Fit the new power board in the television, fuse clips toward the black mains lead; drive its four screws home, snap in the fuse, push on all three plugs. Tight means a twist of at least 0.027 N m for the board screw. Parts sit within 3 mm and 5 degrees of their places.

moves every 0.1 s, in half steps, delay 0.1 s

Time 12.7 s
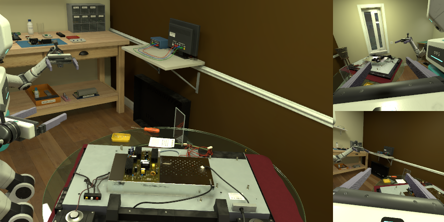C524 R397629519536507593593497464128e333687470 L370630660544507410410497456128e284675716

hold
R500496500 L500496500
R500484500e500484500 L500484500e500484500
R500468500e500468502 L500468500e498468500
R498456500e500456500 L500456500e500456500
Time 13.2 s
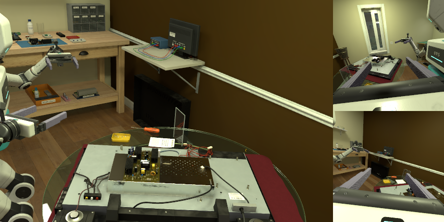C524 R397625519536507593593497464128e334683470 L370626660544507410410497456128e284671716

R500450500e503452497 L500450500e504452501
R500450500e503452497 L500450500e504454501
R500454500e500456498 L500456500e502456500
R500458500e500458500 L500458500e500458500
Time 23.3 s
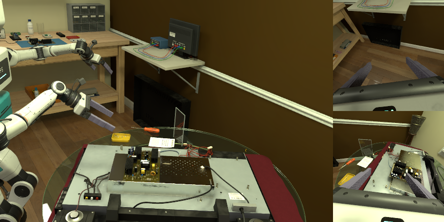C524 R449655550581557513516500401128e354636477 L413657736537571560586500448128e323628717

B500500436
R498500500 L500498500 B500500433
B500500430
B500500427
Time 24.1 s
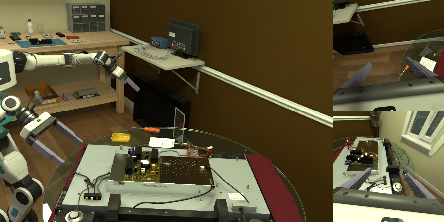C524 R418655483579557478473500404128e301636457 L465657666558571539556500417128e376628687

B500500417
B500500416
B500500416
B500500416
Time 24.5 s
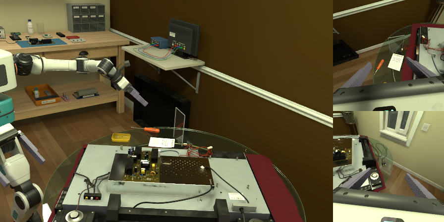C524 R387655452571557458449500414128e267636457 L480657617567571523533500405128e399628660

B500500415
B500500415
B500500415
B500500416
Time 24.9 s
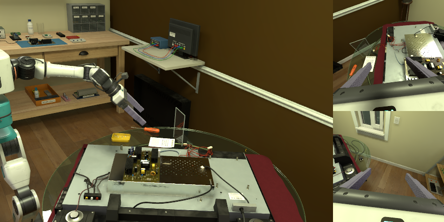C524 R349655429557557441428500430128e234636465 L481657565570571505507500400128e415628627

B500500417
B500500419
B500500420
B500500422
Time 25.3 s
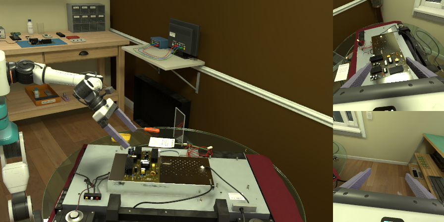C524 R308655418541557429413500451128e206636482 L470657515569571487481500402128e421628592

B500500424
B500500426
B500500429
B500500432
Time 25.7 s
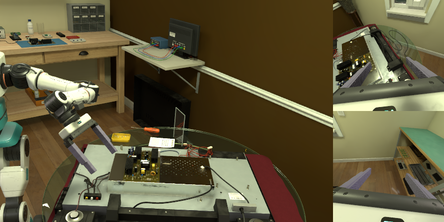C524 R268655417523557421404500472128e184636502 L449657474564571471459500409128e419628561

L502500500 B500500435
B500500438
B500500441
B500500445
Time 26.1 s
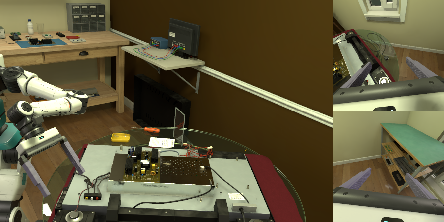C524 R235655423507557418400500492128e170636523 L424657443557571459442500419128e412628535

B500500449
L501500502 B500500453
R502500499 B500500457
B500500462
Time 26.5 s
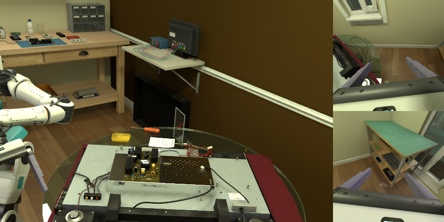C524 R211655432494557418400500507128e162636540 L400657424550571451430500429128e404628517

B500500467
B500500471
B500500475
L502500500 B500500480
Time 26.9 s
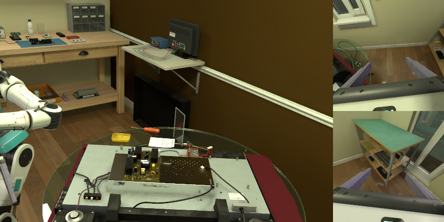C524 R196655440486557419402500517128e159636551 L384657413545571446423500436128e397628506

B500500485
R502500499 L502500500 B500500490
hold
hold
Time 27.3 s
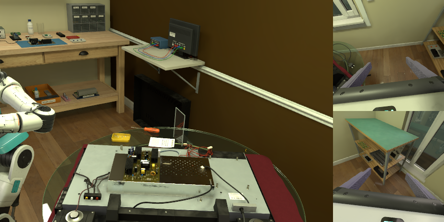C524 R190655444483557420402500521128e158636555 L377656409543571444421500439128e394628503

hold
B498500498
B493500495
B485500491
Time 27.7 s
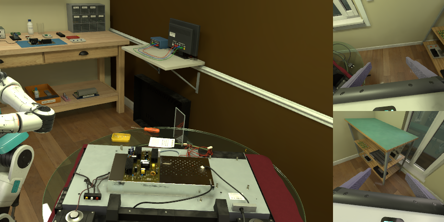C524 R190655444482557420402500522128e158636557 L376657409543571444420500440128e394628503

B477500487
B470501483
B463501479
R500500502 L498500500 B457501476
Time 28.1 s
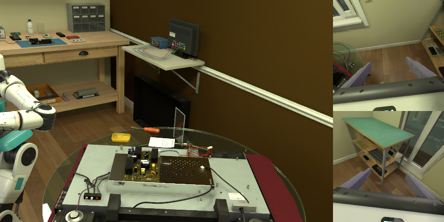C524 R188655459479557421403500526128e162636575 L373657415540571442418500443128e395628509

B451501472
B446501469
B442502467
R500498502 B438502465
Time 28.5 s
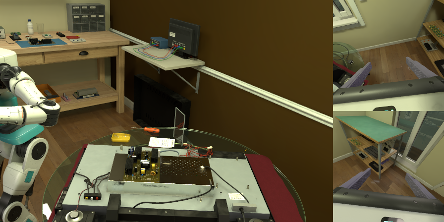C524 R186655489472557423406500535128e170636609 L365657429535571439413500451128e396628521

B435502462
B432502461
B431503460
B430503460
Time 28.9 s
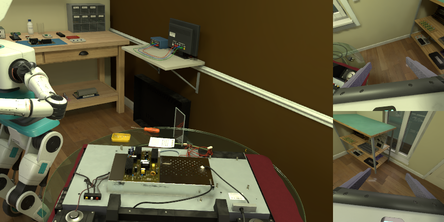C524 R187655528463557427411500545128e186636650 L358657448527571435408500461128e399628535

B430503460
B431502461
B433502461
B435502462
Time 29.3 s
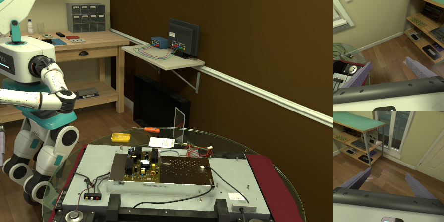C524 R193655569454557432417500556128e207636690 L353657468519571432404500473128e405628550

B438502464
B442502467
B447502470
B452501473
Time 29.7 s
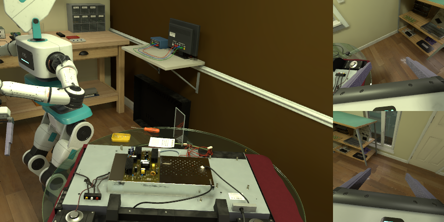C524 R202655604447557437424500565128e228636721 L351656486512571430401500483128e411628561

B458501476
L500500500 B464501479
B471501483
R501502496 L502502499 B478500487
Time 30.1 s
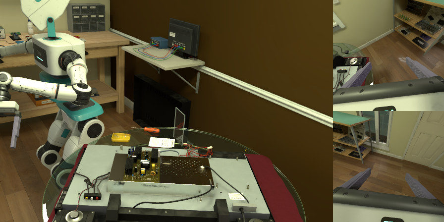C524 R211655626443557441428500570128e243636739 L350656498507571430400500491128e415628568

B485500492
B492500496
B496500497
B492500494
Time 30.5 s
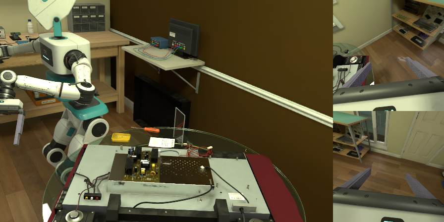C524 R214655633441557442430500571128e248636744 L351657501505571430400500493128e417628570

B484500488
L501496502 B474500482
B466500476
R500498502 L498498501 B459501470
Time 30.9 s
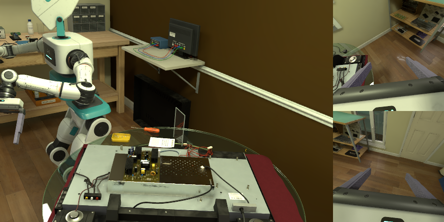C524 R218655644439557445433500574128e259636756 L349657507502571430400500497128e418628574

B453502466
B447502462
R501498502 B442502458
B438503455
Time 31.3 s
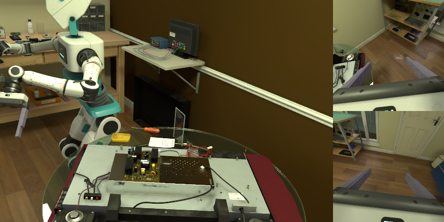C524 R231655673433557452442500581128e285636782 L345657523494571430400500508128e422628582

B435503452
B433503450
B432503450
B431503450
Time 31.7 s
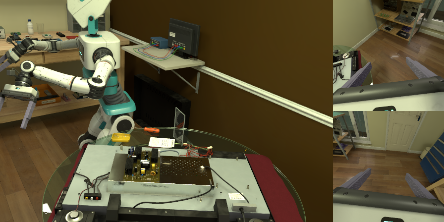C524 R253655710427557463455500589128e324636809 L344656544484571431403500523128e428628591

B431503450
L500500500 B433503451
B436503453
B440503456
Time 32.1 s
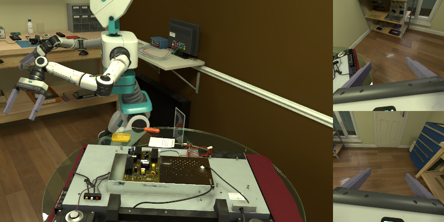C524 R282655744422557474469500595128e366636831 L346656566474571435407500537128e437628599

B445502459
B450502463
B456501468
B463501473
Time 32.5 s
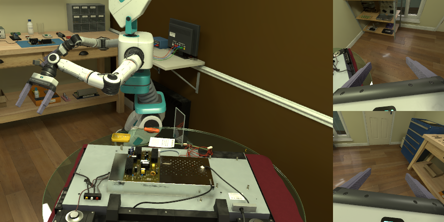C524 R308655768419557484480500598128e400636843 L350656583466571438413500548128e443628604

R499502498 L500502498 B470501478
B478500484
R499502498 L500502498 B486500490
hold
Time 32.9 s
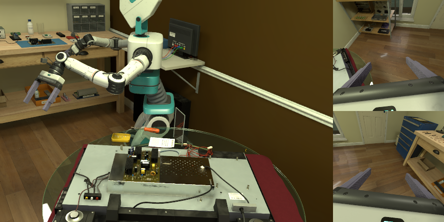C524 R322655778419557489487500599128e416636847 L353656591462571441416500554128e447628606

hold
hold
hold
R500498500
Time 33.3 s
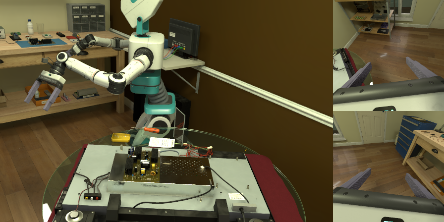C524 R322655778419557489487500599128e416636847 L353657591462571441416500554128e447628606

hold
hold
hold
B498500499
B491500494
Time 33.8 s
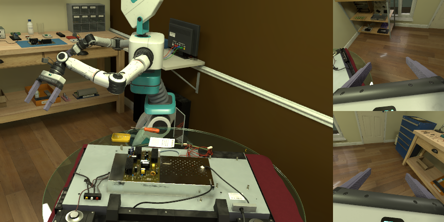C524 R323655778419557489487500599128e416636847 L353657591462571441416500554128e447628606

B481500488
B470501481
B460501475
R502498500 L500498500 B451501470
